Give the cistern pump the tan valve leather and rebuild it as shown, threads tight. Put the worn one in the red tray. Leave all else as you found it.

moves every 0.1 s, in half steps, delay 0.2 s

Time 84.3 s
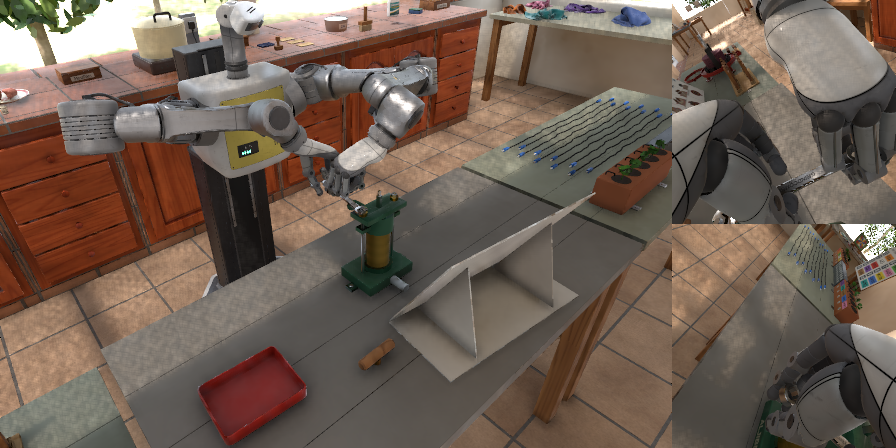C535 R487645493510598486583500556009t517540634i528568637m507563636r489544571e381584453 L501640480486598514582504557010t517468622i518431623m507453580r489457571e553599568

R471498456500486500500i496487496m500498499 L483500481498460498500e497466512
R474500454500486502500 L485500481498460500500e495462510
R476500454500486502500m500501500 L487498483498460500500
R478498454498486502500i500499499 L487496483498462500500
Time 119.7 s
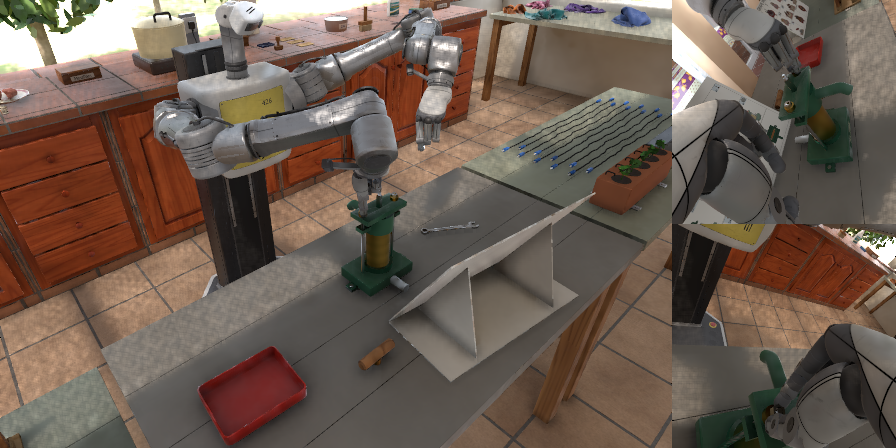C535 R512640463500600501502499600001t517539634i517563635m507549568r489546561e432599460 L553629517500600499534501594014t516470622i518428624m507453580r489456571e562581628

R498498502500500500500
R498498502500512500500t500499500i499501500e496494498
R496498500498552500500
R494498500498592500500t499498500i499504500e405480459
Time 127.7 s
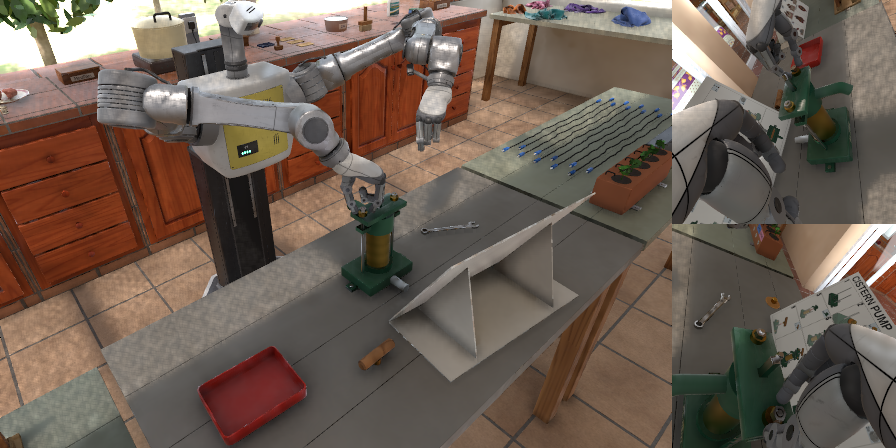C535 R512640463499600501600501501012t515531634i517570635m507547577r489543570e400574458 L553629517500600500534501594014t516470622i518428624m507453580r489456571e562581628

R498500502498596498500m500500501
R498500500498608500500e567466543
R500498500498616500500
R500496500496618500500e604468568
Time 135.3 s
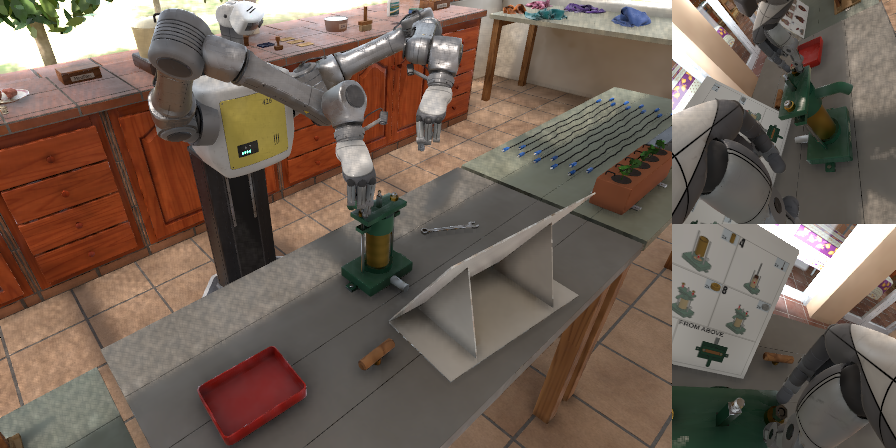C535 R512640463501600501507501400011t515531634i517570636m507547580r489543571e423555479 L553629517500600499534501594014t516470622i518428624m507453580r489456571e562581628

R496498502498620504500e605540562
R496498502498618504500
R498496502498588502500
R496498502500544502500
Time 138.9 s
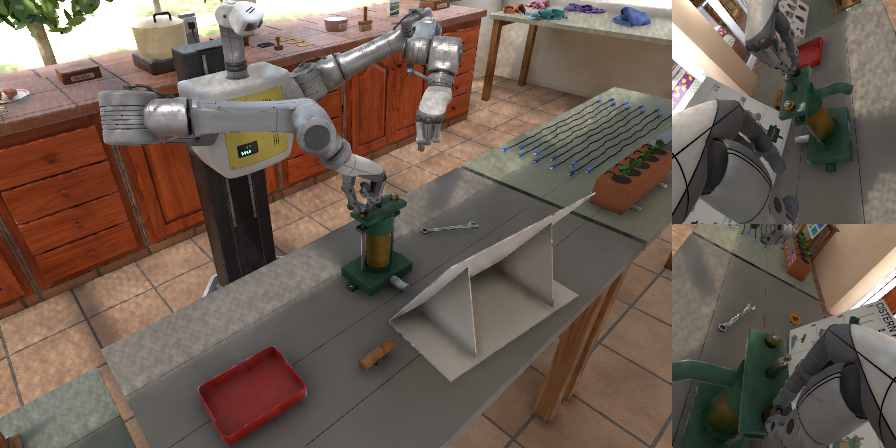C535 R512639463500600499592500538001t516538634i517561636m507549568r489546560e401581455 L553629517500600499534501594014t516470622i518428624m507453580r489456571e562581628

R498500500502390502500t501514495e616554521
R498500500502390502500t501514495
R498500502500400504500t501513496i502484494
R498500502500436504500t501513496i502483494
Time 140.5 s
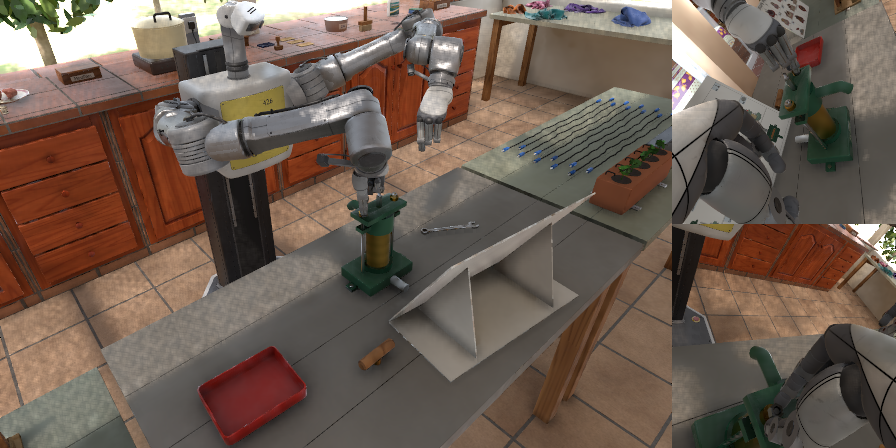C535 R512640464499600500526501597005t516535634i517564636m507549568r489546560e428597458 L553630517500600499534501594014t516470622i518428624m507453580r489456571e562581628

R494496502500614498500t500497500m500499505r500497507e405436493
R498498504502610496500t500501500i500501499m500499507r500499506
R498498504500602496500m500500505r500500504e452416524
R496498504500594496500i500499500m500501504r500500503e477408538
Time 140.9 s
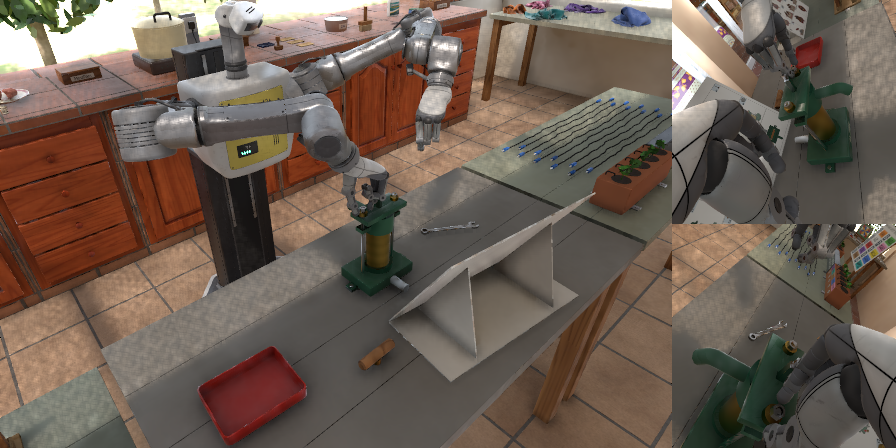C535 R512639463498600500588502548013t515530634i516570635m507548573r489543567e406588453 L552629517500600499534501594014t516470622i518428624m507453580r489456571e562581628

R496498502500592496500m500500502r500500502
R496498502500592498500m500500502
R498500502498594498500
R500498502498602500500m499500502e553466534
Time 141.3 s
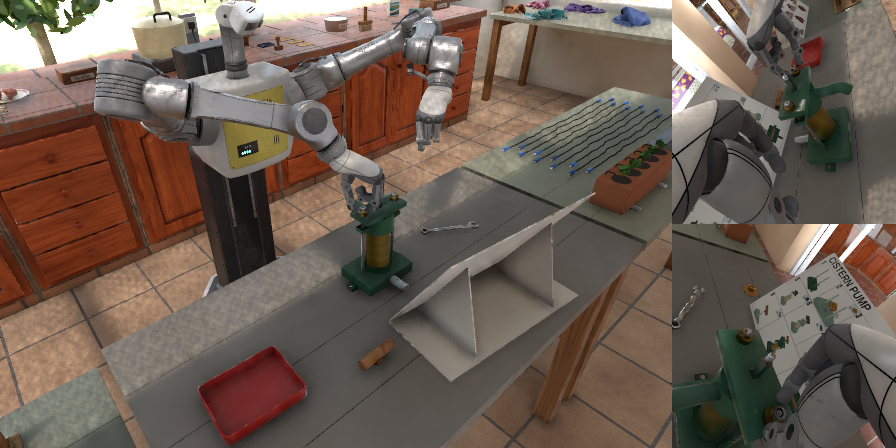C535 R511639463500600501598501482011t515532634i517570635m507548578r489543571e399570460 L553629517500600499534501594014t516470622i518428624m507453580r489456571e562581628

R500498500498612500500
R500498502496616500500m500499501e593464557
R498498502496618500500
R498496500496620502500e612478572
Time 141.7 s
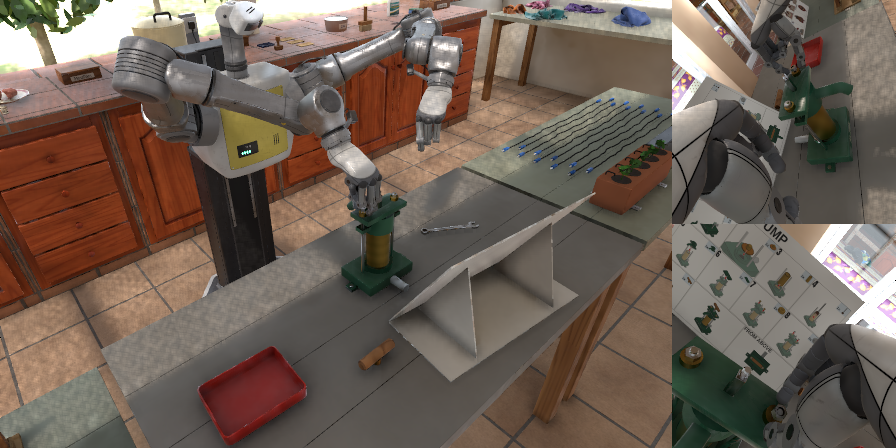C535 R511640463500600502561501420011t515532634i517570635m506547580r489544571e408563467 L553629517500600500534500594014t516470622i518428624m507453580r489456571e562581628

R498496500496618502500
R498496502496618502500e612508572
R498498502498618504500e610520574
R498496502498618504500
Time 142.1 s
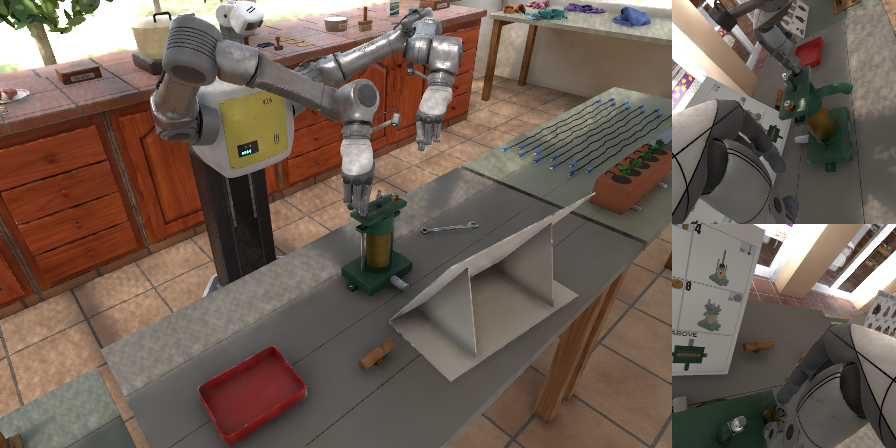C535 R512639463502600501482501402010t515532634i517569635m507547580r489544571e428558479 L553629517500600499534501594014t516470622i518428624m507453580r489456571e562581628

R498496502498616504500e597544563
R496498502498580504500e570536549
R498496502498536502500
hold
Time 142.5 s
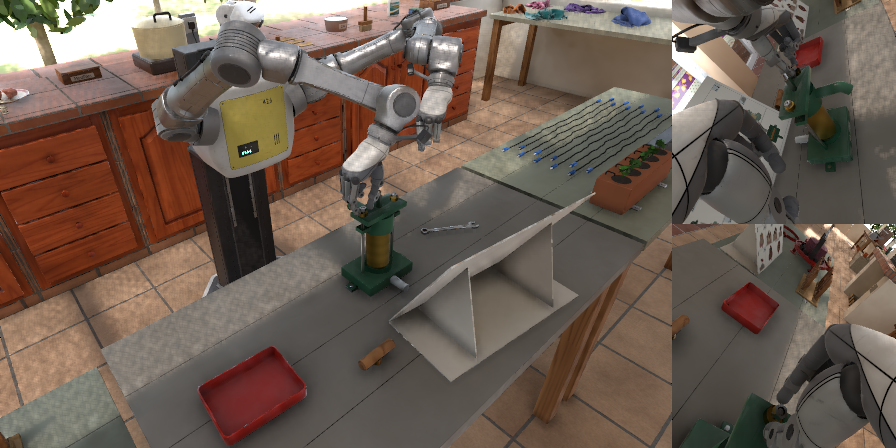C535 R512640463501600500416501446010t515532634i517569635m507547580r489544571e447563492 L553629517500600499534501594014t516470622i518428624m507453580r489456571e562581628

R494498500
hold
Rt501504500i500496500
R498498500500498500500
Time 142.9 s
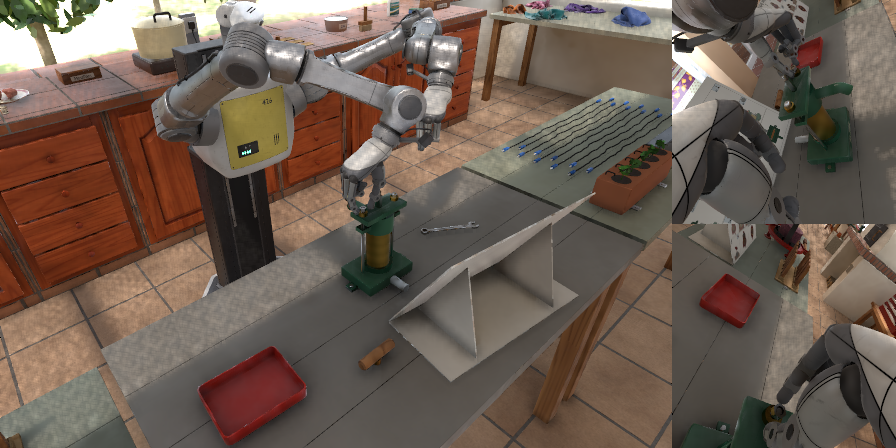C535 R512639464500600500412500452010t515532634i517569635m507547580r489544571e451564495 L552629517500600499534501594014t516470622i518428624m507453580r489456571e562581628

R496498500500500500500i500496500
R496498500500502500500t501504500i501495500
hold
Rt501503500i500500499
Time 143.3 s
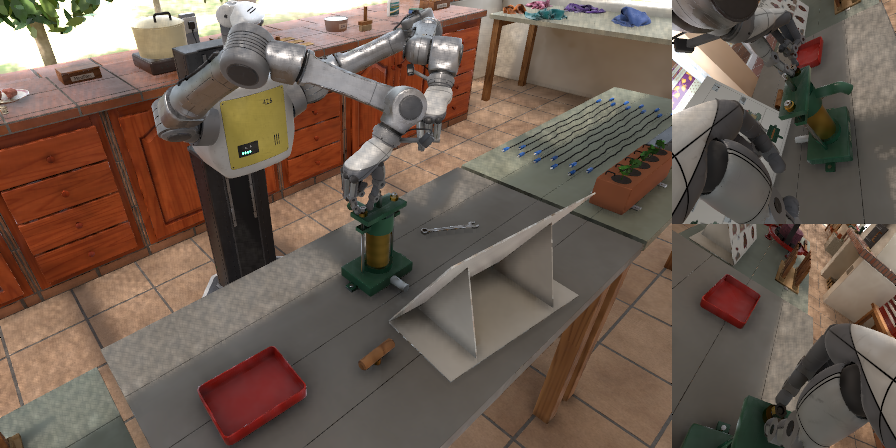C535 R512639464500600500412500452005t516536634i517566635m507547580r489544571e451565495 L553629517500600499534501594014t516470622i518428624m507453580r489456571e562581628

R496498500500492498500t501503500i500501499
R496498500500480498500t500501500i500496499
R496498500500466500500t500505498i501489498m500500499r500500499
R496498500500454500500t501511496i502484496m500500496r500500497
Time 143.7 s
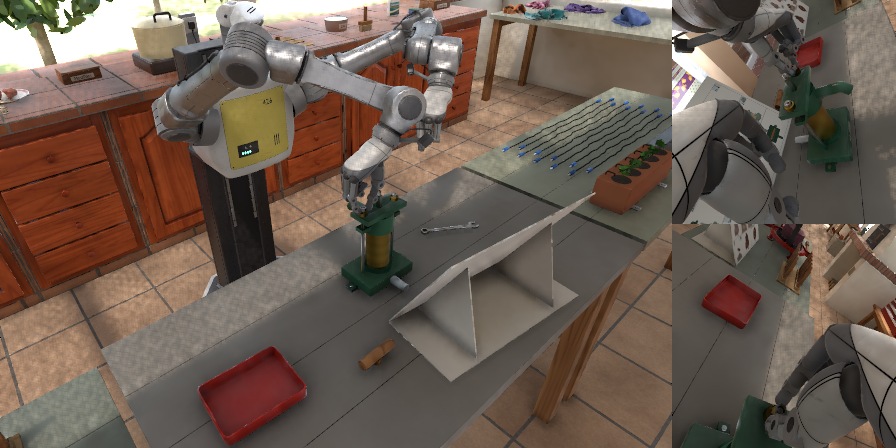C535 R512639463500600500414500449002t517539634i517566635m507547580r489544571e451564495 L553629517500600499534501594014t516470622i518428624m507453580r489456571e562581628

R496498500500432500500t501513496i503484495e461468487
R498498500500408498500t501513496m500500496r500500497
R496498502500394498500t501513496m500500497r500500497
R496498500500390498500t501513495m500500497r500500497e414476448
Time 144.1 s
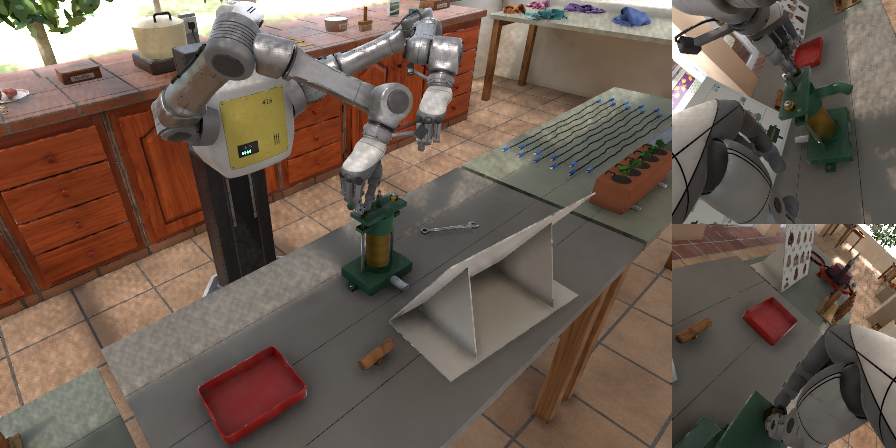C535 R512639463499600500441499420000t517539634i517563636m507547576r489544568e445559493 L553629517500600499534501594014t516470622i518428624m507453580r489456571e562581628

R498498500502392498500t501513496m500500497r500500497
R498498500502392498500t501514495m500500497r500501497
R498498500502392498500t501513496m500500497r500501497e404518431
R496498500502392498500t501514495m500500497r500501497
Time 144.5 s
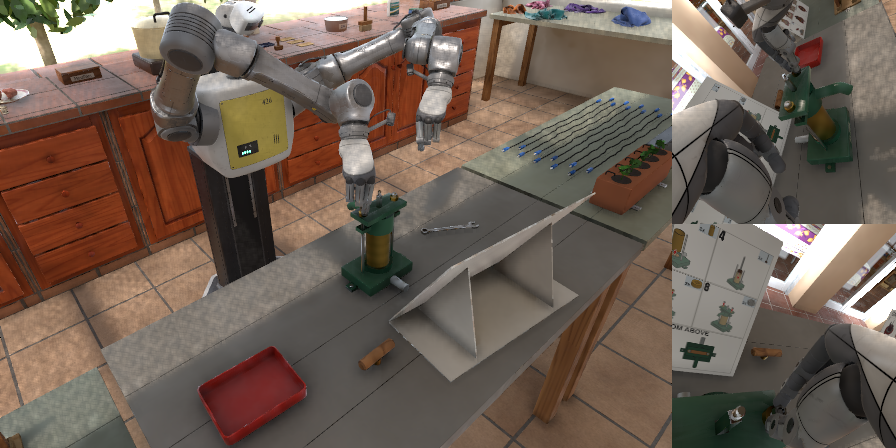C535 R512639464499600500515500401000t517539634i518563636m507547573r489544565e427553483 L553629517500600499534501594014t516470622i518428624m507453580r489456571e562581628

R498498500502392498500t501514495m500501497r500501498e417536438
R498500500504392498500t501513496r500501498
R498498500504398498500t501514495m500501498r500501499
R498498500504408498500t501514496r500501499
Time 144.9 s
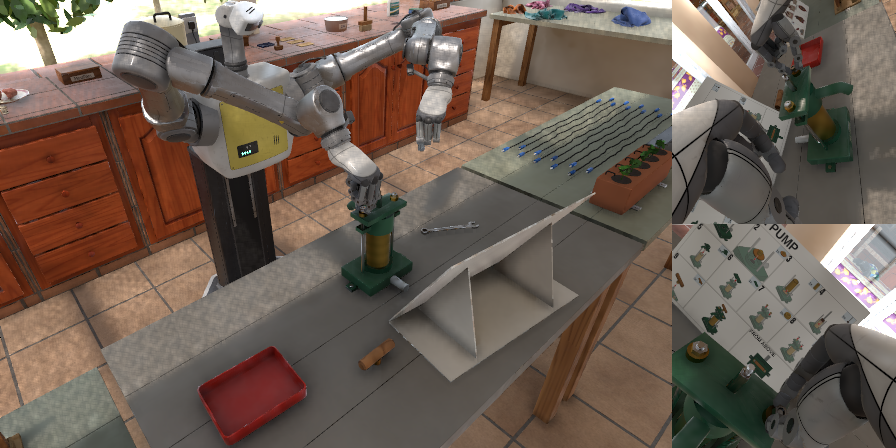C535 R512639464499600499580500440000t517539634i518563636m507548569r489545561e409558471 L553629517500600499534501594014t516470622i518428624m507453580r489456571e562581628

R500498500502412498500t501514496e482580445
R500498500502408498500t501514495e497622430
R498500498502404500500t501515495i501488496e515630439
R498500500502400500500
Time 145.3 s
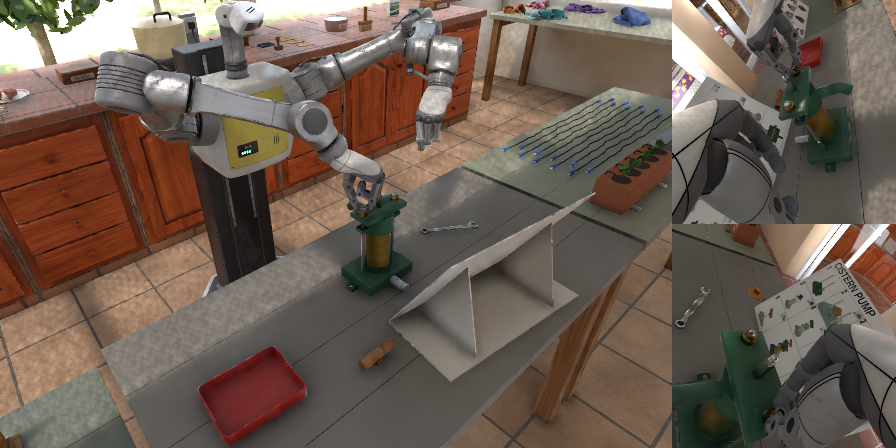C535 R512639464500600500600500503002t516537634i518561635m507548567r489546560e400568462 L553629518500600499534501594014t516470622i518428624m507453580r489456571e562581628

R498498502502394500500
R498498500502390502500e596572503
R500500500502388502500
R500500502500388502500t501514495i502487495e629536540
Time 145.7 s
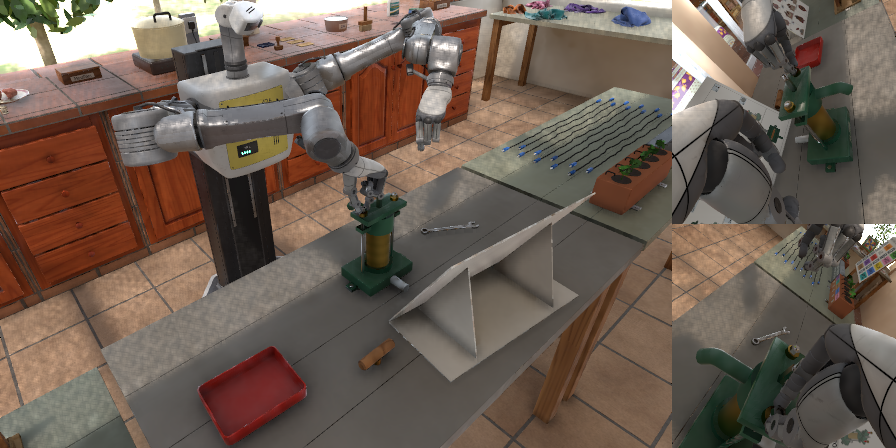C535 R511639463501600500573499568001t516538634i517562636m507548567r489546560e406590453 L553629517500600499534501594014t516470622i518428624m507453580r489456571e562581628

R498500502500396504500t501514495e627516554
R498498502500434504500t501513496
R498498502498474504500t501513496
R496500502t501514495
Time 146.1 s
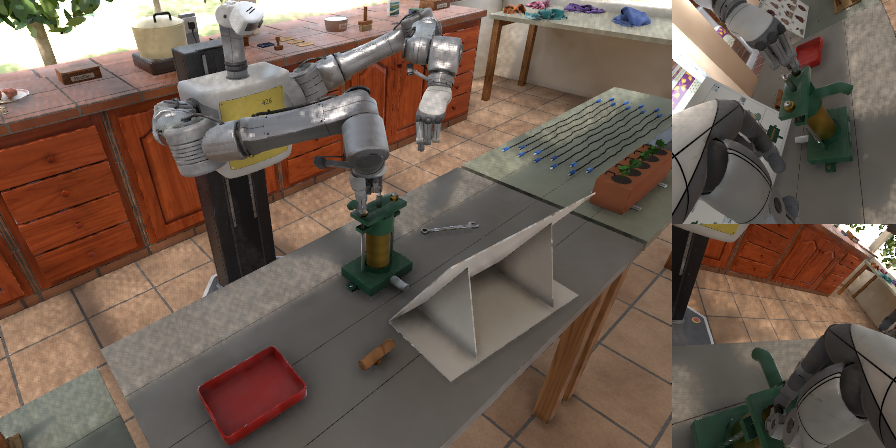C535 R512639463501600501508499600001t517539634i517562635m507548567r489546560e428597458 L553629517500600499534501594014t516470622i518428624m507453580r489456571e562581628

Rt501514495
Rt501511497i502490497
R498498502500498502500t500504499i500497499
Rt500499500i500501500
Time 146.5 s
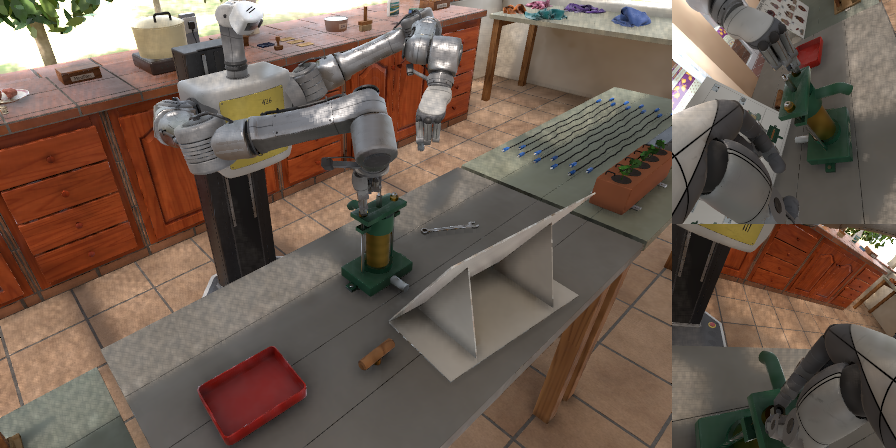C535 R512639463500600501503499600001t517538634i517562635m507548567r489546560e432597460 L553629517500600499534501594014t516470622i518428624m507453580r489456571e562581628

hold
R498498502498508500500t500499500i500501500
R496498500498546500500i500501500e458488479
R494498500498584500500t500498500i500503500
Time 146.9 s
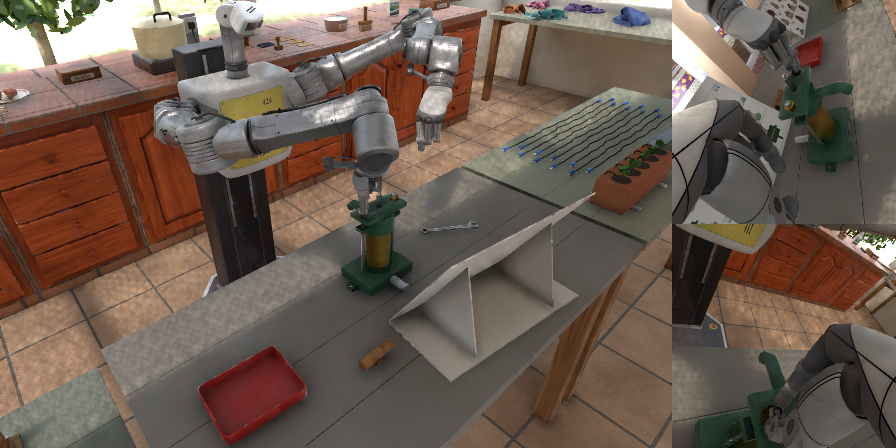C535 R512639464500600501502499600004t516536634i517564636m507548567r489546560e433597461 L553629517500600499534501594014t516470622i518428624m507453580r489456571e562581628

R492496499500606500500t499495500i499505500m500499503r500499503
R494496500502610498500i499505500m500499504r500499506e394460474
R496498500502612496500t499497500m500499509r500499506
R496498502500610496500m499501505r500499506e418426506
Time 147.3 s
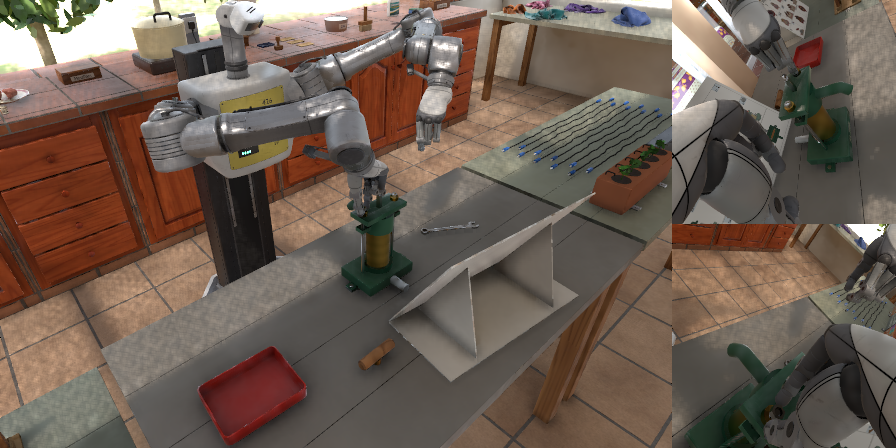C535 R512639463498600500557501582009t516533634i517567635m507548569r489546562e418593455 L553629517500600499534501594014t516470622i518428624m507453580r489456571e562581628

R496498502500604496500t500501500m499500503r500499505
R496496502500596496500m500500502r500499504e471404540
R496498502500592498500m500500502
R496496502500590498500m500500502r500499501e512420549
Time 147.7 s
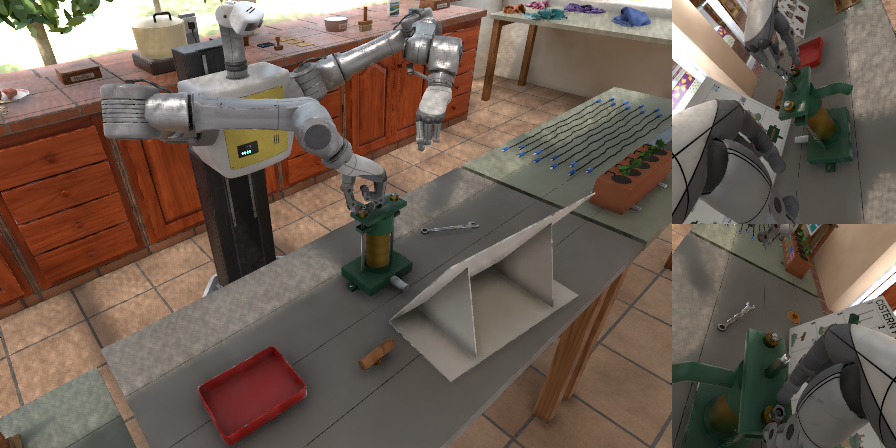C535 R512639463499600501598501520012t515531634i516570636m507547575r489544569e401579456 L553629517500600499534501594014t516470622i518428624m507453580r489456571e562581628

R498498502498590498500m500500502
R498498502498598498500m500500502
R498500500498606500500m500500502e564466543
R498498500496610500500m500500502
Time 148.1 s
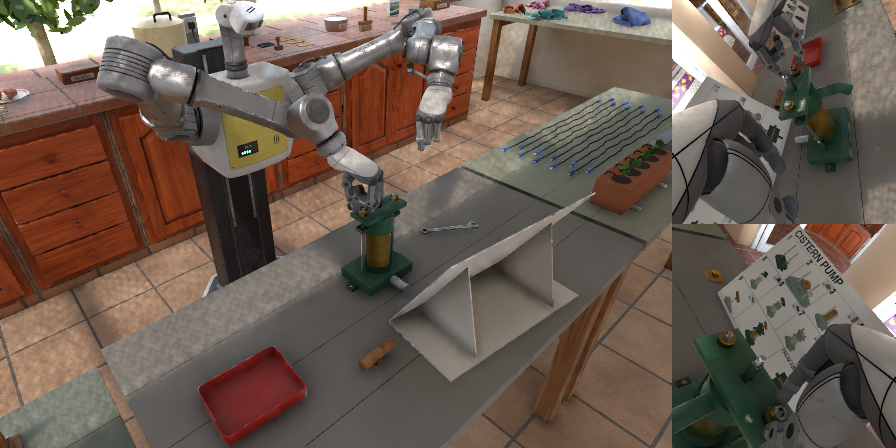C535 R511639464500600501591501458011t515532634i516570636m507547577r489543571e402562465 L553629517500600499534501594014t516470622i518428624m507453580r489456571e562581628

R500496502496612500500e595470563
R498496502496612500500
R498496500496602502500e597490567
R498498500496562502500
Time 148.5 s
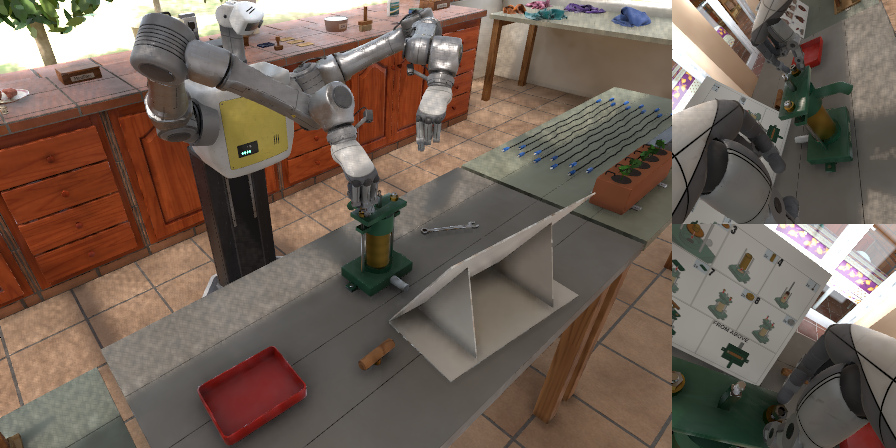C535 R512639464501600501535501406011t515532634i516570636m507547580r489543571e416556475 L553629517500600499534501594014t516470622i518428624m507453580r489456571e562581628

R498498500498524502500
hold
hold
hold
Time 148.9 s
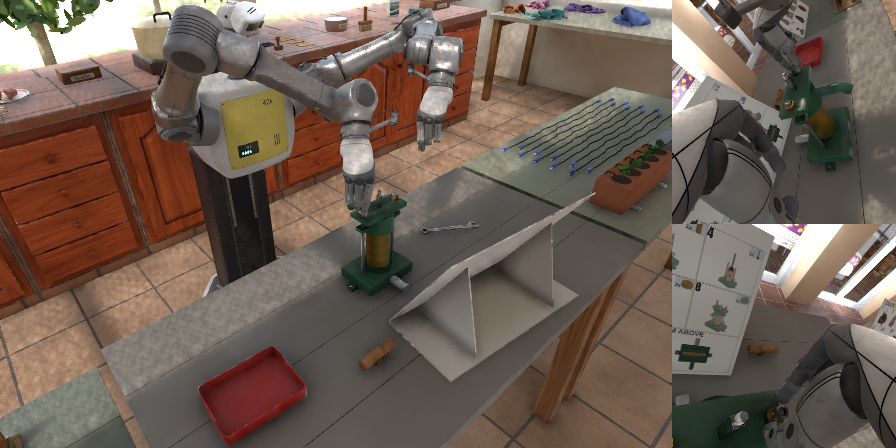C535 R512639464501600500498500400011t515532634i516570636m507547580r489543571e428554483 L553629517500600499534501594014t516470622i518428624m507453580r489456571e562581628

hold
R498496500
R496496500
hold
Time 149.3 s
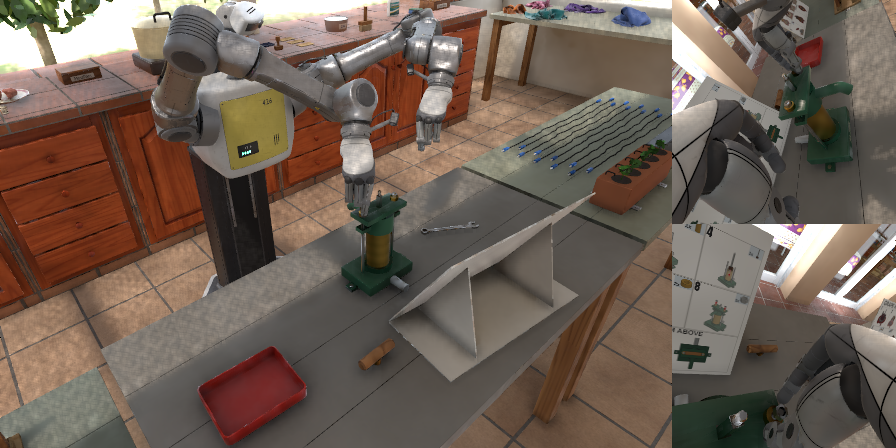C535 R512639464500600500498500400011t515532634i516570636m507547580r489543571e428554484 L553629517500600499534501594014t516470622i518428624m507453580r489456571e562581628

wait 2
Rt500503500i500497500
R498498500500498500500t501505500i501494500
R498498500500500500500t501505500
R496498500500504500500t501505500i501494500
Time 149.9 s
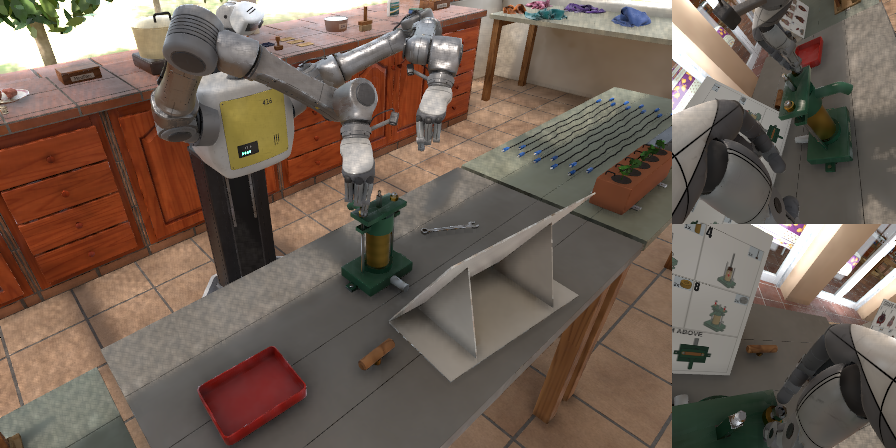C535 R512639464500600500498500400010t516532634i516570636m507547580r489543571e428554484 L553629517500600499534501594014t516470622i518428624m507453580r489456571e562581628

R496498500500502500500t501505500i500496500
R496498500500498500500t501504500i500499500
R496498500500488498500t500502499i500495498
R496500500500478498500t500506498i501491497m500500499r500500499
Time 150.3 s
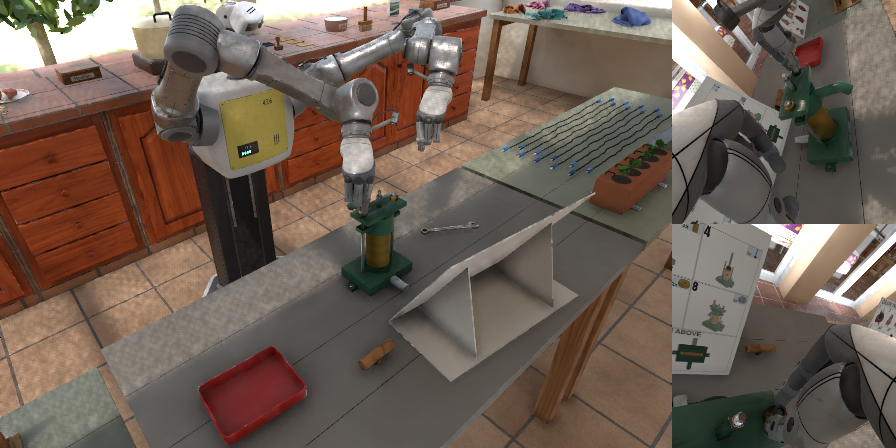C535 R512639464500600500497500400002t516538635i517565636m507547580r489543571e429554484 L553629517500600499534501594014t516470622i518428624m507453580r489456571e562581628

R496500500500466500500t501510496i502486495m500500496r500500497
R496498500500450500500t501511496e464504473
R498498500500426500500t501511496i502487496m500500497r500500497
R496498502502406498500t501512496m500500497r500500497
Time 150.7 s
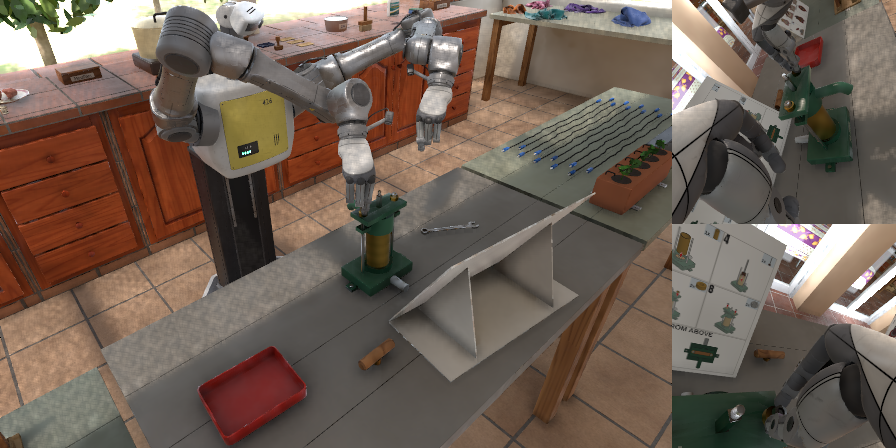C535 R512639464500600500511500401001t517538634i517563636m507547578r489543570e425554481 L553629517500600499534501594014t516470622i518428624m507453580r489456571e562581628

R496498500502396498500t501512496m500500497r500500497e417534436
R496498500502394498500t501511497m500500497r500500497
R498498500502398498500t501511497m500500497r500501497
R498498500502404498500t501512497i502488496m500500497r500501497e459534467
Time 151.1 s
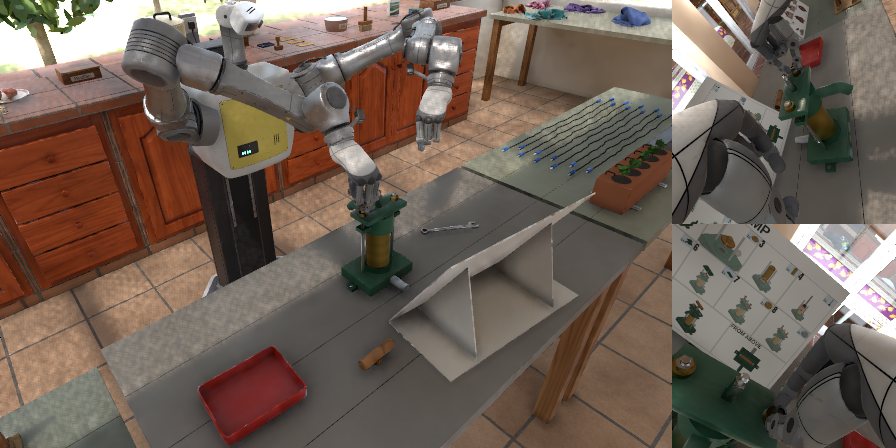C535 R512639464499600500566500425000t517539634i517563636m507547574r489543566e410558471 L553629517500600499534501594014t516470622i518428624m507453580r489456571e562581628

R498498500502410498500t501512496m500500497e477544466
R498498500502412498500t501512496i502489496m500500497r500501498e486584445
R498498500502412498500t501512496m500501497e499626432
R498500498502406500500t501512496r500501499
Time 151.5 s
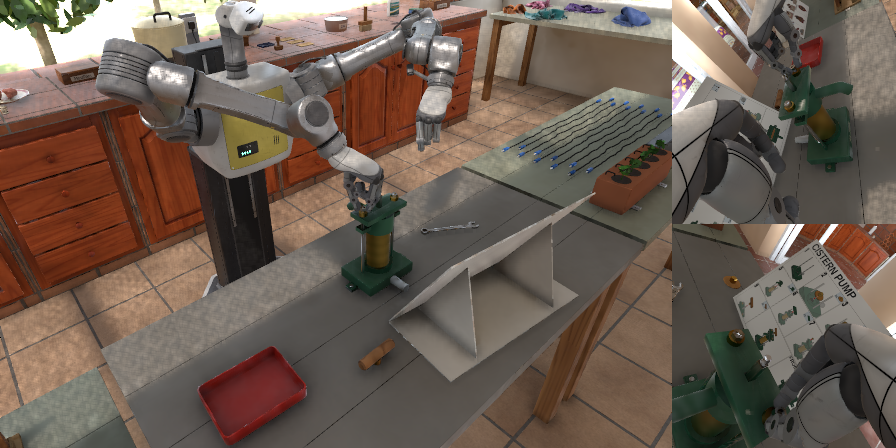C535 R512639464499600499599501485001t516538634i517562636m507548571r489544562e401565464 L553629517500600499534501594014t516470622i518428624m507453580r489456571e562581628

R498500498502398502500t501513496r500502499
R500498502504392502500t501512496
R500498502504390502500t501512496
R500498502504390500500t501512496
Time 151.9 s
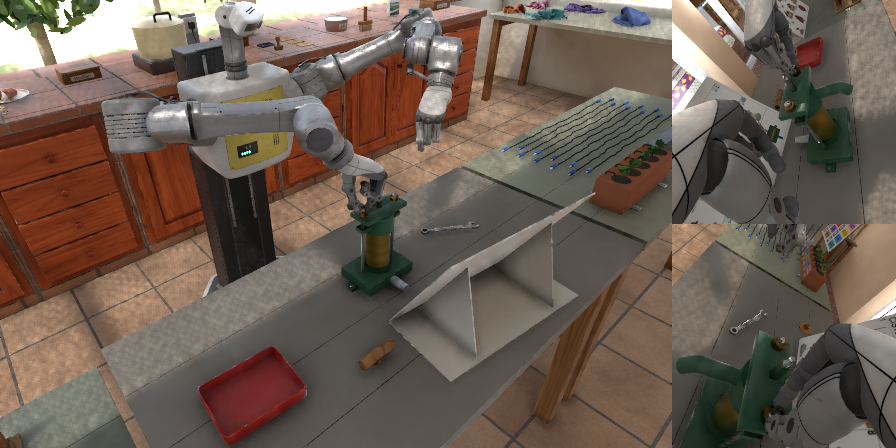C535 R512639463500600499587501549001t516538634i518562635m507549568r489546561e404586453 L552629517500600499534501594014t516470622i518428624m507453580r489456571e562581628

R500498502502400500500t501512496e613534535
R498498502502438502500t501512496
R498494504t501512497
R498494502t501511497
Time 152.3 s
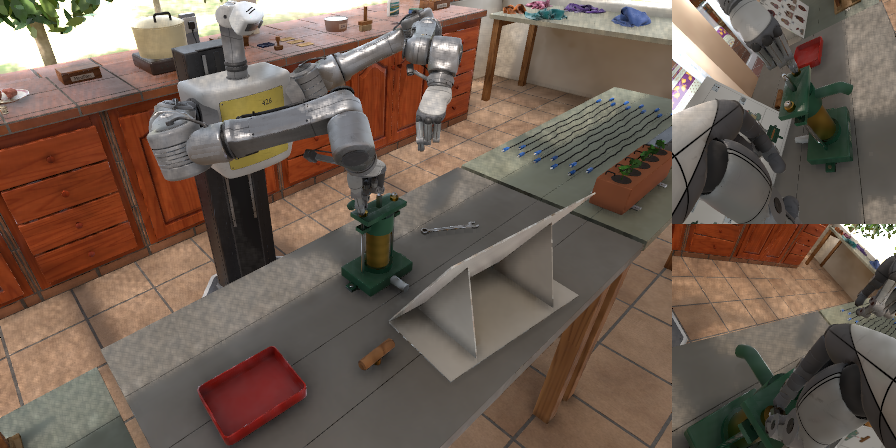C535 R512639463501600500530499595001t517539634i517563636m507549568r489547560e423598456 L553629517500600500534500594014t516470622i518428624m507453580r489456571e562581628

R498492502t501512496
Rt501512496
Rt501512496
Rt501511496
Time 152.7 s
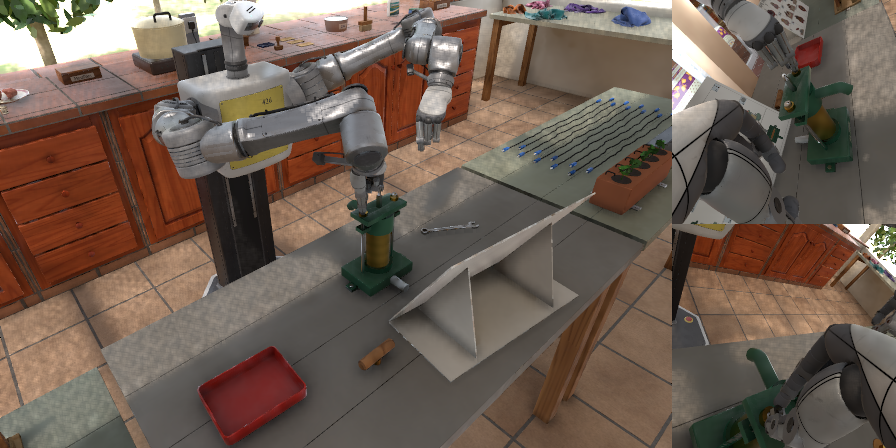C535 R512638463500600501520499598001t517538634i517562636m507549568r489547560e427598458 L553629517500600499534501594014t516470622i518428624m507453580r489456571e562581628

Rt501511496
Rt501512496
Rt501512496
R494498500t501512497
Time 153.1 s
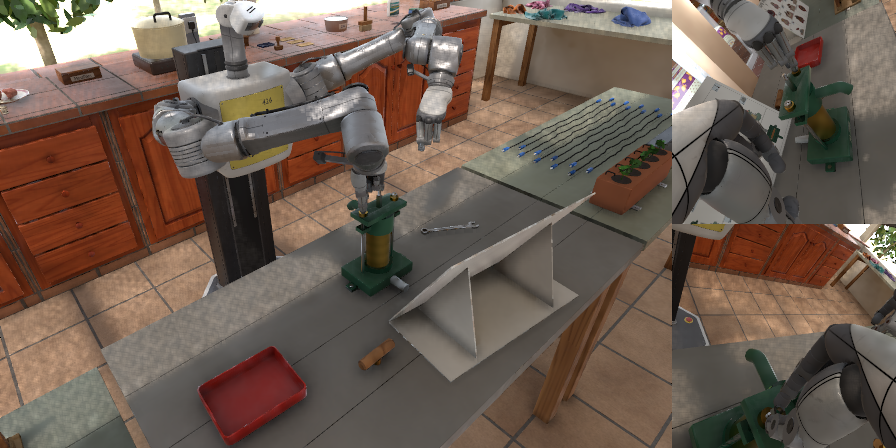C535 R512638464500600501520499598001t517538634i517562636m507549568r489547560e427598458 L553629517500600499534501594014t516470622i518428624m507453580r489456571e562581628

Rt501512497
Rt501512496
Rt501512496
Rt501512496
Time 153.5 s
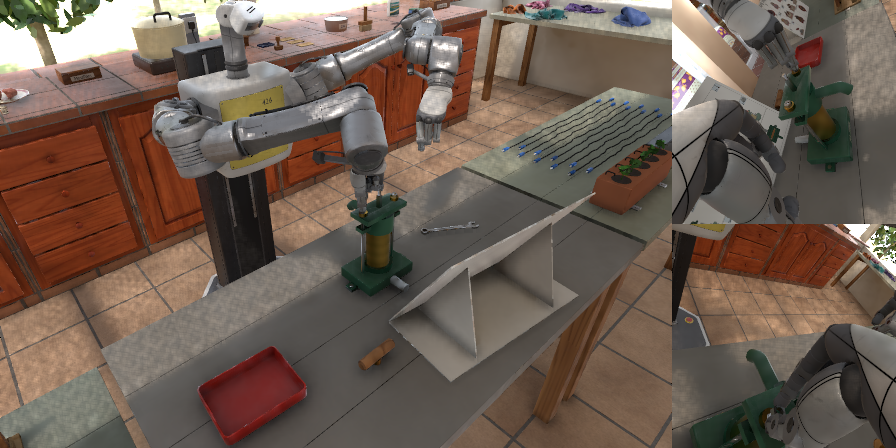C535 R512638464500600501520499598001t517538634i517562636m507549568r489547560e427598457 L553629517500600499534501594014t516470622i518428624m507453580r489456571e562581628

Rt501511496
R496500502t501511496
R496502502t501511496
R496504500t501512496
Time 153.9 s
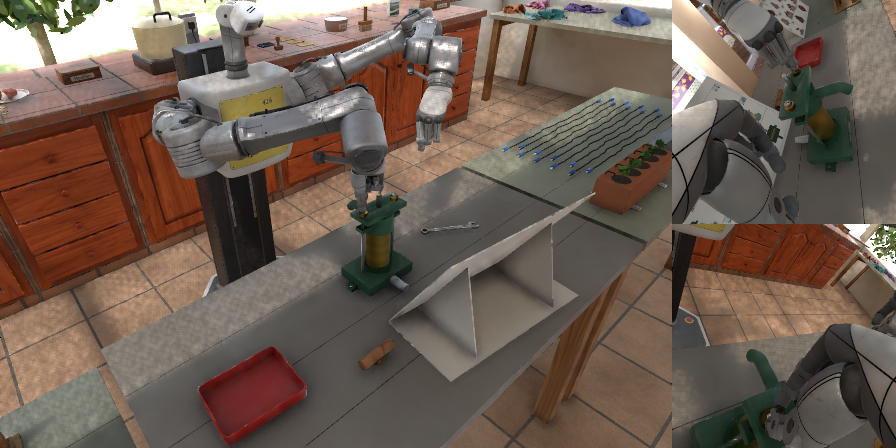C535 R512638464500600501520499598001t517538634i517562636m507549568r489547560e427598457 L553629517500600499534501594014t516470622i518428624m507453580r489456571e562581628

R496504500t501512497
R496502500500490500500t501511497
R496500502500476500500t501512497
R498498502500468500500t501512496
